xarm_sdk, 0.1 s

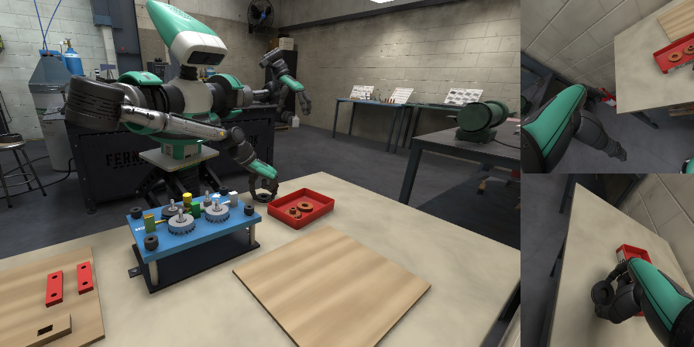R 442 -70 16, 1 0 -100, 75 66 0, 27, tips 15 17 124, 15 76 125, 6 44 65, -10 41 57, -22 41 52. L 379 228 252, 1 0 -100, -100 0 -1, 96, tips 15 12 123, 21 -106 124, 4 -106 125, -13 -107 122, -28 -104 102. Base. Camera 822 -707 383, -49 79 -36, 84 54 3
right.set_servo_cartesian([441.6, -69.8, 16.1, 180.0, 0.4, 131.6])
right.set_gripper_position(240)
right.move_thumb(15.0, 17.4, 124.4)
right.move_index(15.2, 75.5, 125.3)
right.move_middle(6.5, 43.5, 64.8)
right.move_ring(-9.6, 41.4, 57.1)
right.move_little(-21.5, 41.0, 52.1)
left.set_servo_cartesian([378.9, 228.2, 251.9, -179.6, 0.0, -90.0])
left.set_gripper_position(850)
left.move_thumb(15.0, 12.0, 123.1)
left.move_index(21.1, -105.7, 124.2)
left.move_middle(4.0, -106.2, 125.3)
left.move_ring(-12.6, -106.9, 121.5)
left.move_little(-28.2, -104.4, 102.2)
base.move(0.0, 0.0, 0.0)

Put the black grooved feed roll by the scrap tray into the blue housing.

right.set_servo_cartesian([442.0, -69.8, 32.9, 179.9, 0.4, 131.6])
right.set_gripper_position(111)
right.move_thumb(17.0, 35.4, 121.4)
right.move_index(17.0, 58.1, 122.0)
right.move_middle(6.5, 44.5, 63.0)
right.move_ring(-10.6, 42.4, 56.3)
right.move_little(-21.2, 41.1, 52.0)
left.set_servo_cartesian([378.5, 228.1, 252.2, -179.6, 0.0, -90.0])
